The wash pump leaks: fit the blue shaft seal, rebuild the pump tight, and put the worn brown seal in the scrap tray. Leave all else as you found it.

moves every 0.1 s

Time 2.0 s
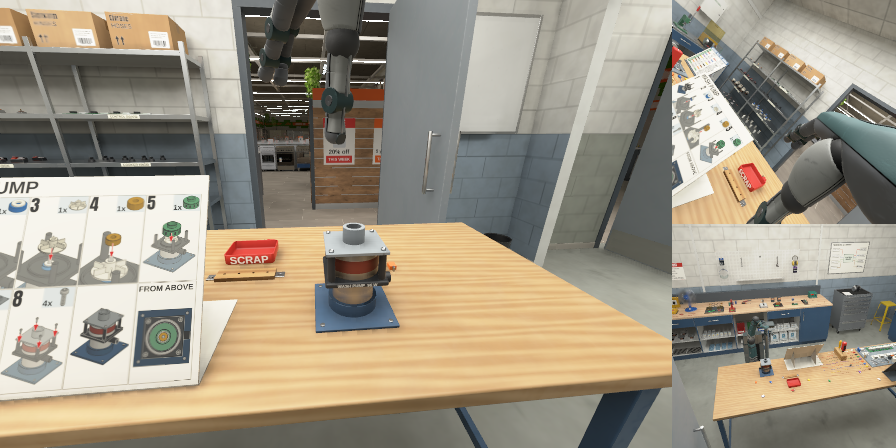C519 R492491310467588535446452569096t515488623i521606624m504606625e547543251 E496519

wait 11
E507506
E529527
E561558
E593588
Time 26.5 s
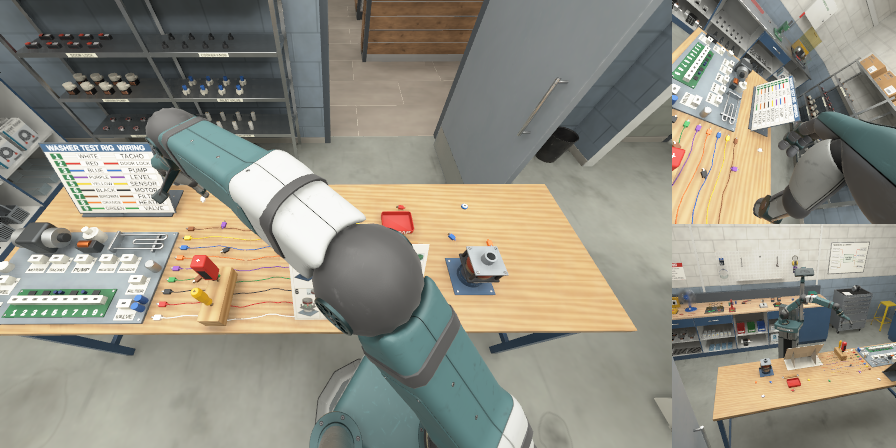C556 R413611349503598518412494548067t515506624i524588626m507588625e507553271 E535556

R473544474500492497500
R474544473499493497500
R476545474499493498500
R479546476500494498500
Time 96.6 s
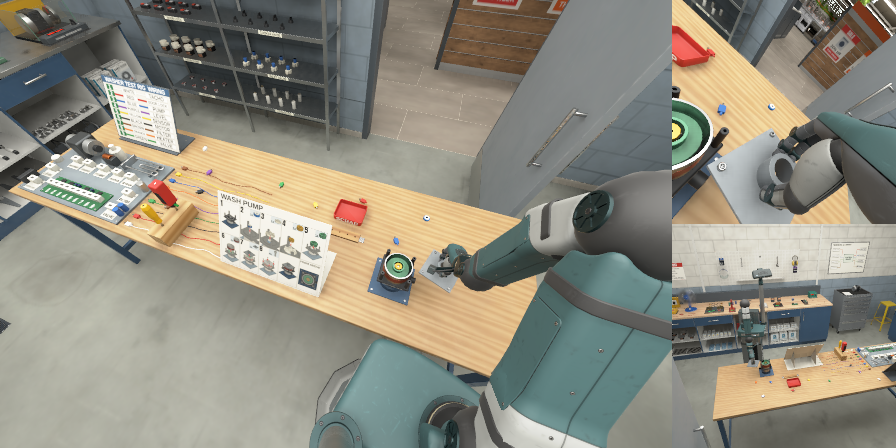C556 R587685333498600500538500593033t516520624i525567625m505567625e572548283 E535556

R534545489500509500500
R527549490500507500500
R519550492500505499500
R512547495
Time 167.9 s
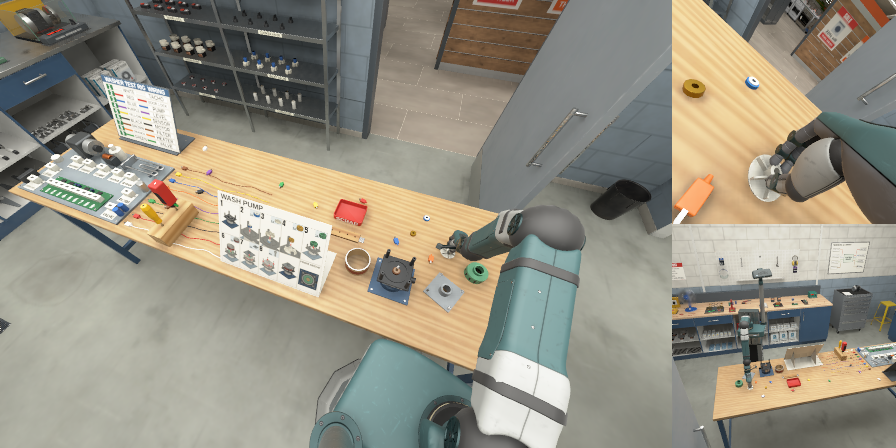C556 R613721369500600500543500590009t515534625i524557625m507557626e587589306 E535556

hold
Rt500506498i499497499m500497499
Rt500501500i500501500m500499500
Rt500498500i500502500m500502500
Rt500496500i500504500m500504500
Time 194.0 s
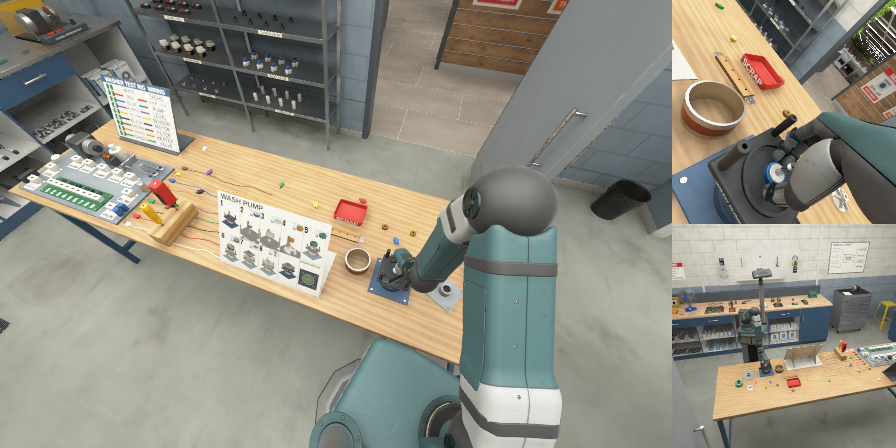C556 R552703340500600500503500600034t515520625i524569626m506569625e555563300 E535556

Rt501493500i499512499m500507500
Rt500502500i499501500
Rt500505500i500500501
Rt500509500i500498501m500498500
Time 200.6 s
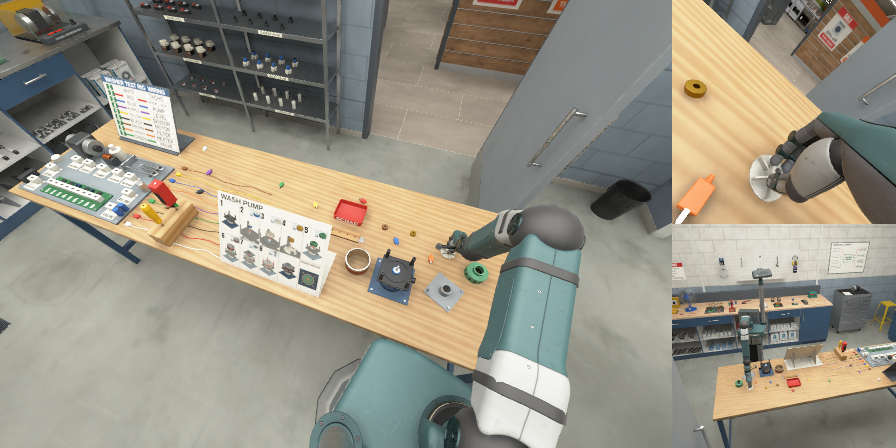C556 R613721369500600500542500591008t515535624i524557625m506559625e587589306 E535556

hold
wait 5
R500491500
R499480499
R493469497500499500500
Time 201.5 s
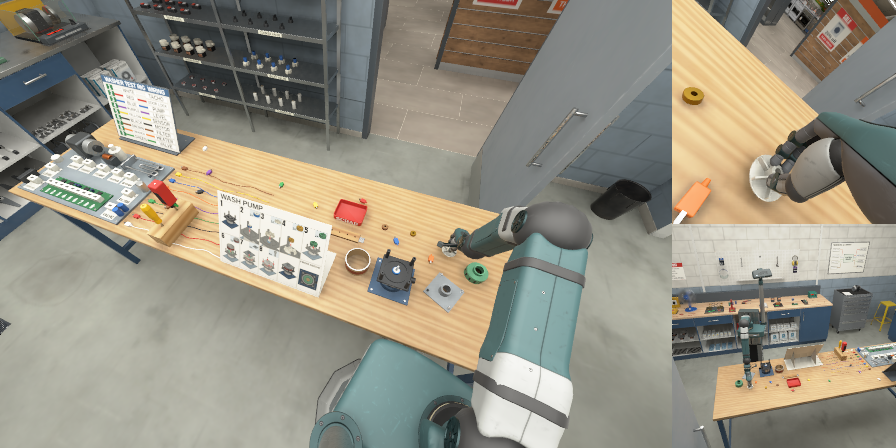C556 R612715369500600500542500591008t515535624i524557625m506559625e586586305 E535556

R486464493500498500500
R476464488500497500500
R467467484499495500500
R462469482499494500500
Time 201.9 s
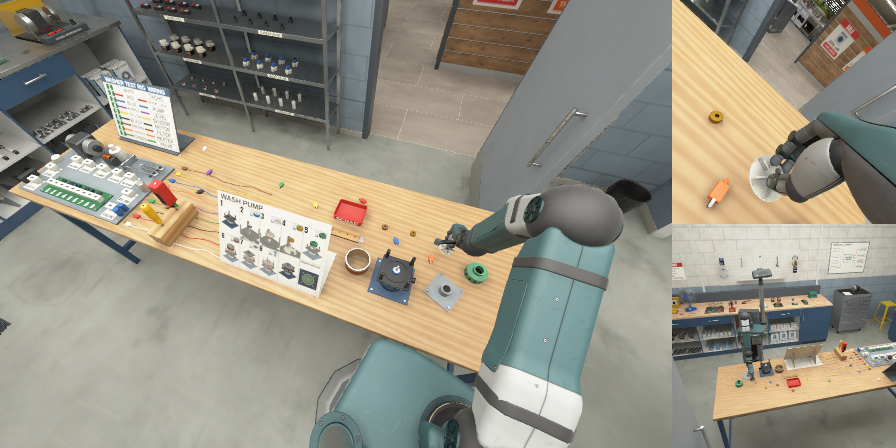C556 R601700363501600500537499593008t515535624i524557625m506559625e581571300 E535556

R460469482499494500500
R459470481500494501500
R458471481500493501500
R457474480499492500500
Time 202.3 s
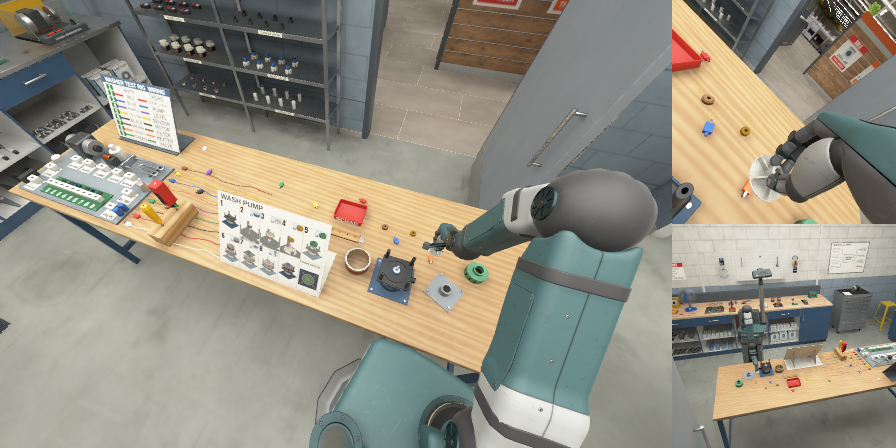C556 R587689356500600501529499596008t515535624i524557625m506559625e571557293 E535556

R456477480499492500500
R454482479500491501500
R452486478500490501500
R452489479499490500500
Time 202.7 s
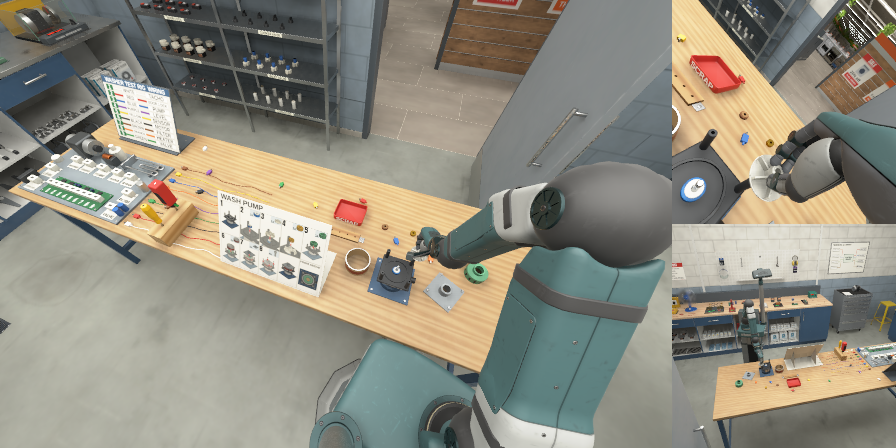C556 R566681346501600501515499599008t515535624i524557625m506559625e562547285 E535556

R456494480499490501500
R464503484500492501500
R473511489500494501500
R484518494499496500500
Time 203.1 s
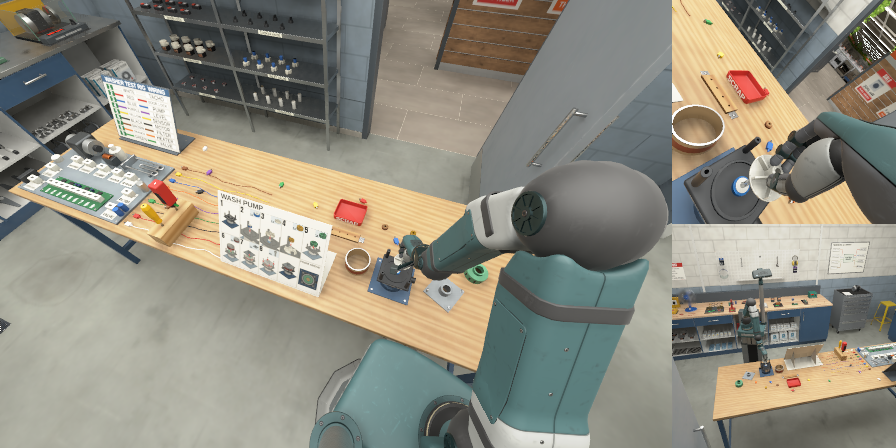C556 R554682340500600501504499600008t515535624i524557625m506559625e555545283 E535556

R492520498
R496513499
R498504500500500501500
Rt500514496m500493497
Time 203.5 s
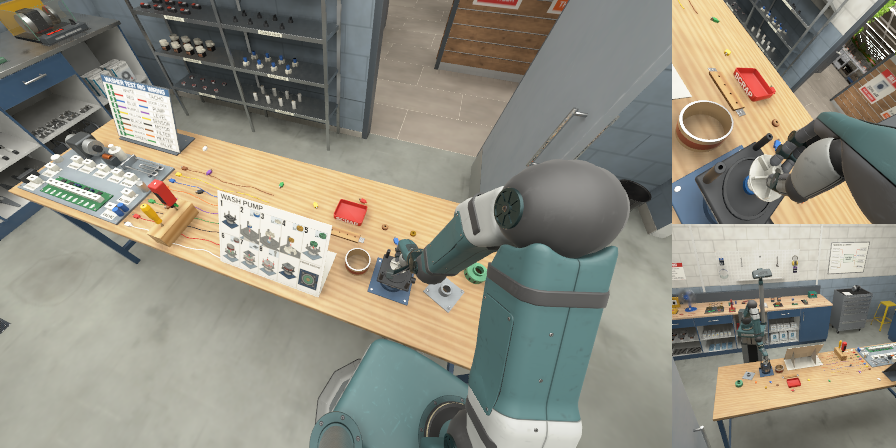C556 R552687339500600500503500600008t515535624i524557625m506559625e554549288 E535556

R500500500
hold
hold
hold
R501500500
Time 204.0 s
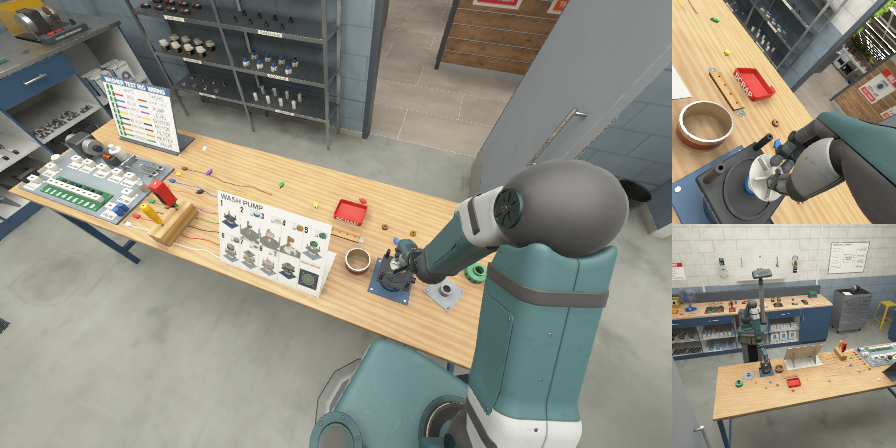C556 R552687339500600500503500600008t514534624i523557625m506559625e554549288 E535556

hold
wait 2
R500500500500500500500
R500502500499500500500
R500505500498501501500
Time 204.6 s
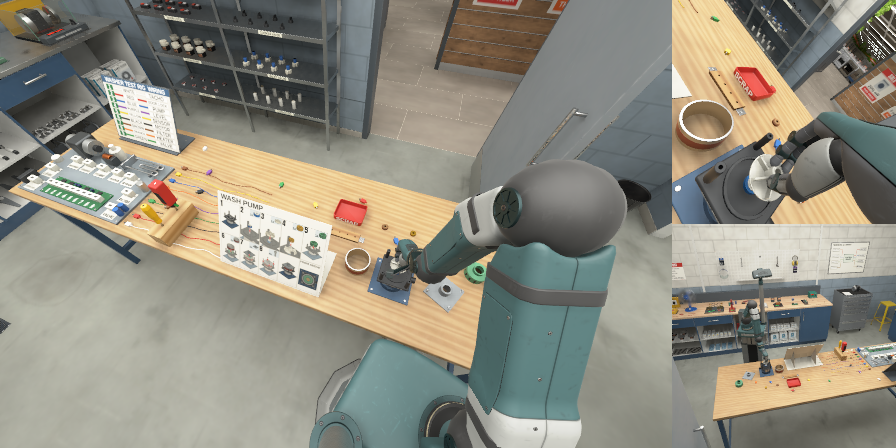C556 R552688339500600499504501600008t514534624i523557625m506559625e554550288 E535556

R500506501497502501500
R501505501497502501500
R501505500497501501500
R500506500
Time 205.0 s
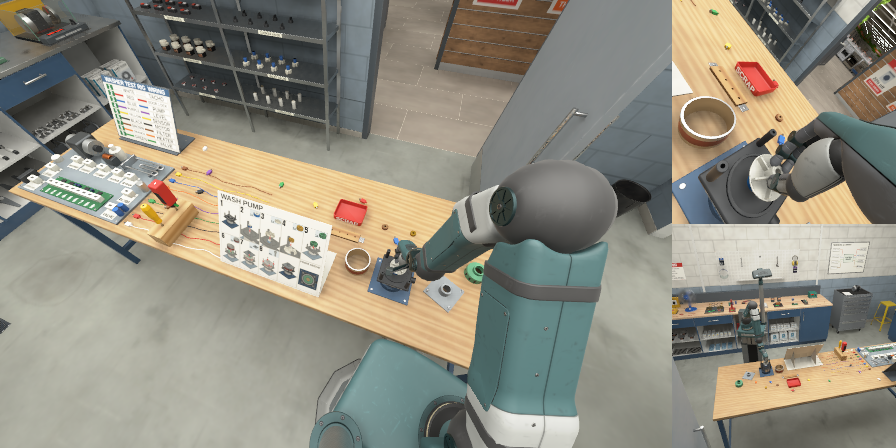C556 R552690339498600495506505600008t514534624i523557625m506559625e554551290 E535556

R500506500
R500506500
R500506500t502514495i499493498
R500506500
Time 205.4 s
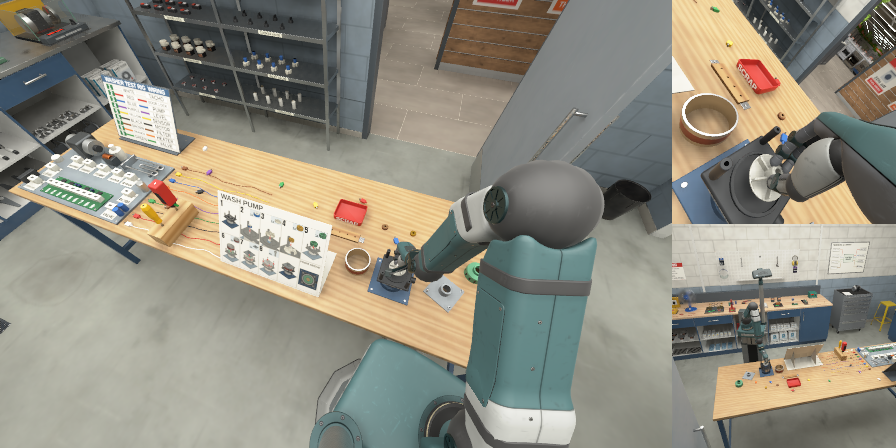C556 R552693339498600495506505600008t514535624i524557625m506559625e554553292 E535556

R501506500
R501506500
R500506500
R500506500
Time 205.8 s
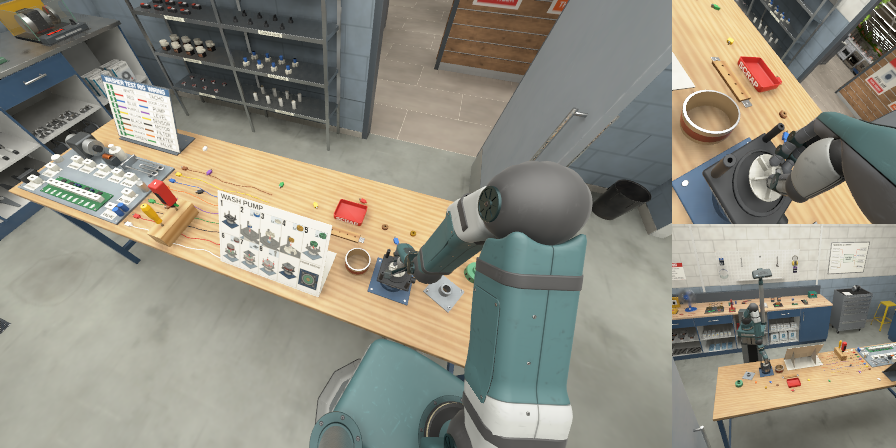C556 R552695339498600495506505600008t514534624i524557625m506559625e555555294 E535556

R500506500
R501505500
R501505500
hold
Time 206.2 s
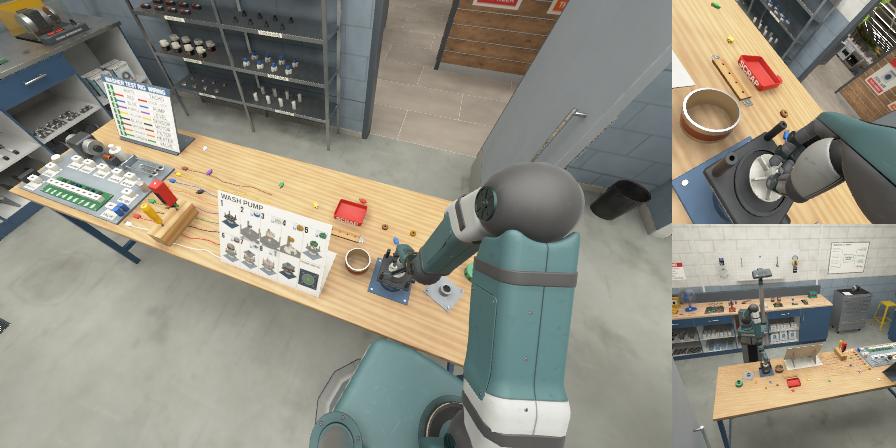C556 R552697340498600495506505600008t514534624i524556625m506558624e555557296 E535556

R500500500
hold
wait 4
Rt502512496i499495498m500495498
Rt501505498i499498499m500498499
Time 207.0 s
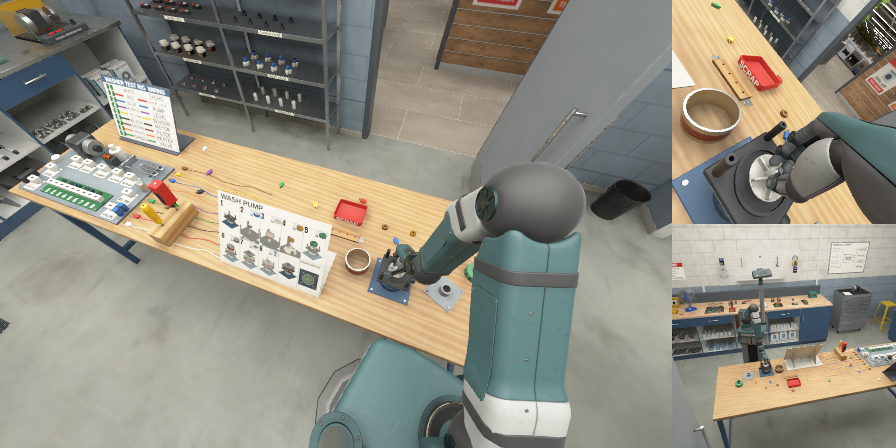C556 R552696339498600495506505600009t515534624i524556625m506558625e555556295 E535556

Rt500499500i500501500m500501500
Rt500497500i500503500m500503500
Rt500495500i500505500m500505500
Rt500485500i501517500m500517501
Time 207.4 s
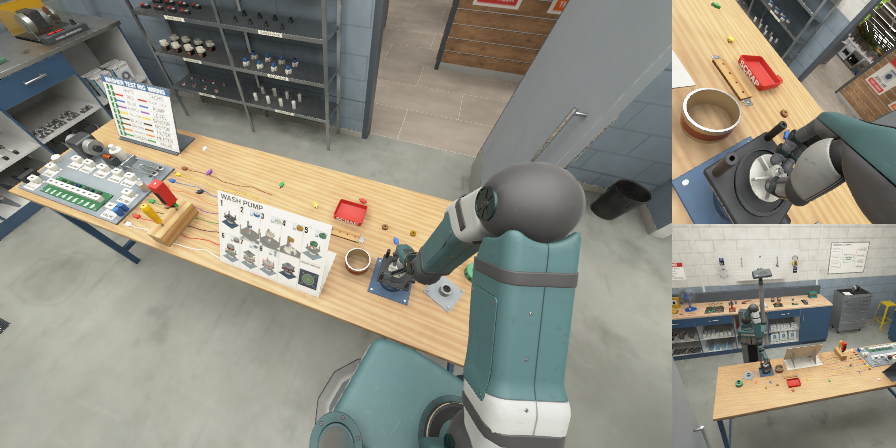C556 R552697339498600495506505600016t515529624i524560625m506561624e555556295 E535556

Rt500483500i501522499m500524500
Rt501487500i500525498m500525500
Ri499512500m500510500
Ri499501501m500498501
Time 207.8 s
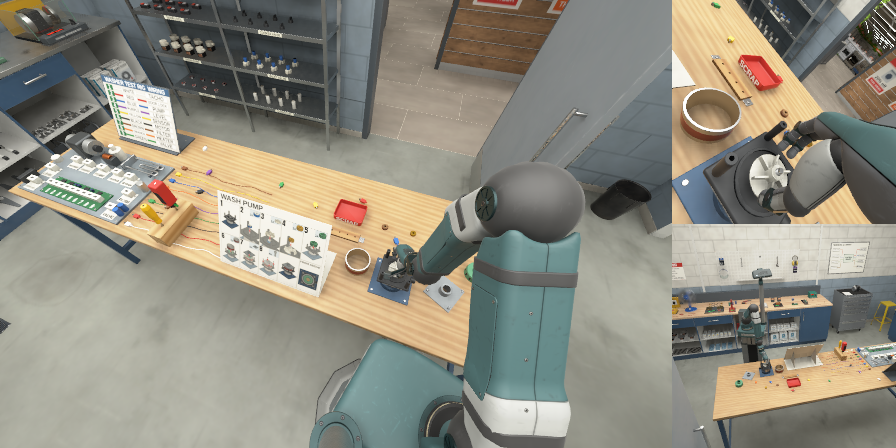C556 R552697339498600495506505600055t515515624i524584624m506585625e555556295 E535556

Ri499495501
Rm501495500
R500499500t500501500i500498500
R500493500
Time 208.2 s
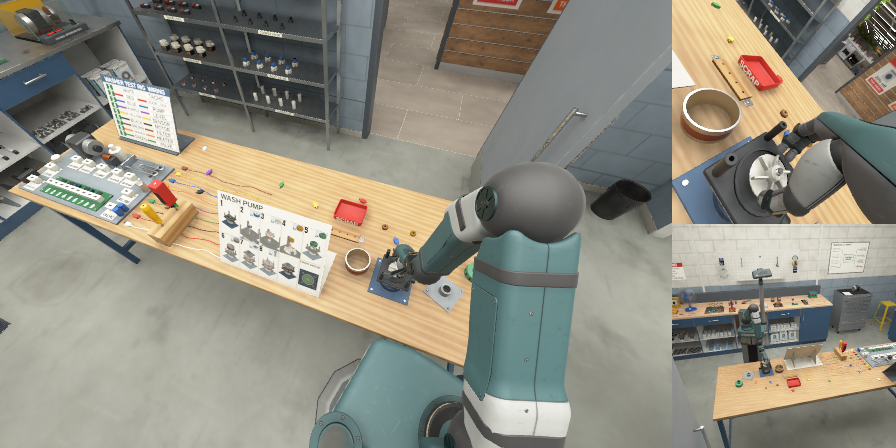C556 R552696339498600495506505600050t515514624i524579625m507579625e555556295 E535556

R501485500
R501474501
R502467503500501500500
R507473511500502500500
